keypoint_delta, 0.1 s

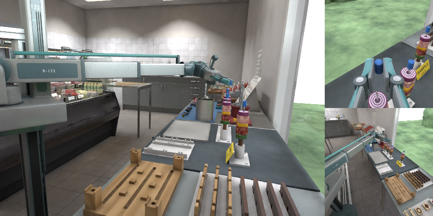R 321 78 1055, 53 23 -82, -84 0 -55, 13. Base. Camera 1167, 1 20 98, 100 -3 0

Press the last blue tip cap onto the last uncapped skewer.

R497530517492487490513487504 B500500500
